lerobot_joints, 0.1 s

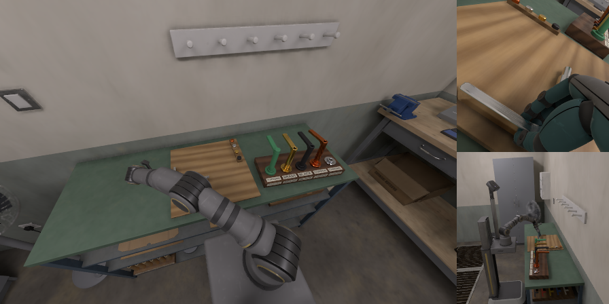R joints -47 64 0 56 -36 83 155, 493 287 26, 29 0 -96, -1 -100 0, 7, tips 13 28 104, 19 48 106, 4 48 105. Torso joints 577. Base. Camera 17 139 688, 65 -18 -73, -26 -97 0
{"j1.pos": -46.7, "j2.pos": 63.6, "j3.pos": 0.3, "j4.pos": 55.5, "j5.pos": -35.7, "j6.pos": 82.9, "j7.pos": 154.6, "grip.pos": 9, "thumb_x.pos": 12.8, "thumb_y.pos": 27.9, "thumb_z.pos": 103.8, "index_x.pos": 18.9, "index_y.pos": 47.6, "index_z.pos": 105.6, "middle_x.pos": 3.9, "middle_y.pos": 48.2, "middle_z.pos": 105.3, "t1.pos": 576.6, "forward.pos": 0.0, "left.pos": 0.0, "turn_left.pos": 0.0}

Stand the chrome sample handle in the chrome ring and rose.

{"j1.pos": -44.5, "j2.pos": 57.1, "j3.pos": 1.5, "j4.pos": 63.0, "j5.pos": -33.9, "j6.pos": 77.3, "j7.pos": 155.6, "grip.pos": 0, "thumb_x.pos": 16.3, "thumb_y.pos": 48.1, "thumb_z.pos": 95.2, "index_x.pos": 17.9, "index_y.pos": 37.3, "index_z.pos": 101.2, "middle_x.pos": 3.9, "middle_y.pos": 40.2, "middle_z.pos": 101.7, "t1.pos": 576.7, "forward.pos": 0.0, "left.pos": -0.1, "turn_left.pos": 0.0}
